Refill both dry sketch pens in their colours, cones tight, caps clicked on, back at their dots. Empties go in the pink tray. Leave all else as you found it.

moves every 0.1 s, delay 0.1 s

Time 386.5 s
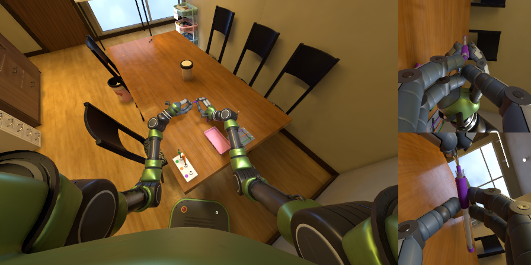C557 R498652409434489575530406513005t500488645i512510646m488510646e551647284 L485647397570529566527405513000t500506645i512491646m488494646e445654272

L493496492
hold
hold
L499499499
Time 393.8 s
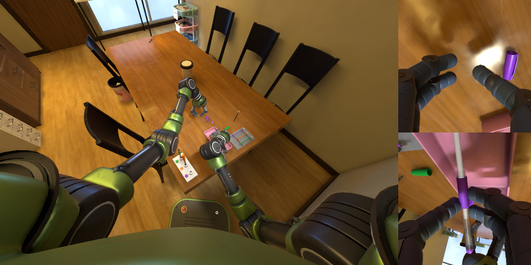C557 R526666357498574567409527467005t500488645i512511646m488510646e555657244 L498674401496600499600504493018t500518645i512483647m488484647e463625319

R489484516
R489483517
R488482517
R489483517
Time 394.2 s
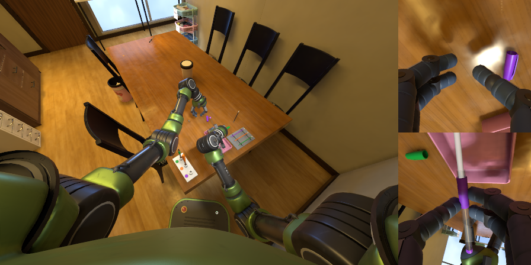C557 R523661362498574567409527467005t500488645i512511646m488510646e550656250 L498674401496600499600504493018t500518645i512483647m488484647e463625319

R490484515
R492488512
R494491508
R497495504
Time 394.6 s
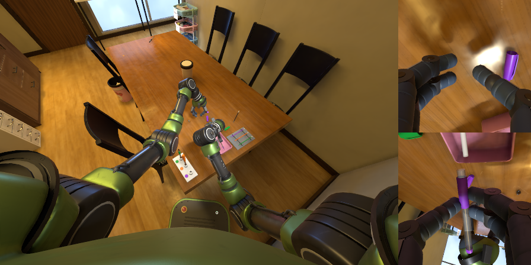C557 R520656368498574567409527467005t500488645i512511646m488510646e546655257 L498674401496600499600504493018t500518645i512483647m488484647e463625319

hold
hold
hold
R508499500500501504500 L502500502503504502500
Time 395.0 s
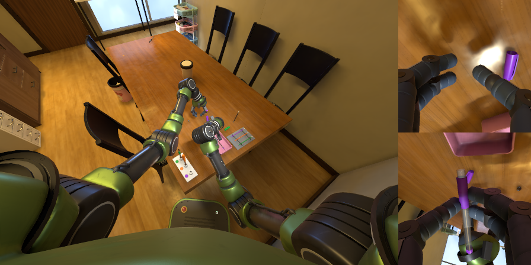C557 R519655369498574567409527467005t500488645i512511646m488510646e545655259 L498674401496600499600504493018t500518645i512483647m488484647e463625319

R518498502500502509500 L504500505507510503500
R534497504500504517500 L509500511513518506500
R548496506500506524500 L514499515518526508500
R560496508500508530500 L520498519521533511500
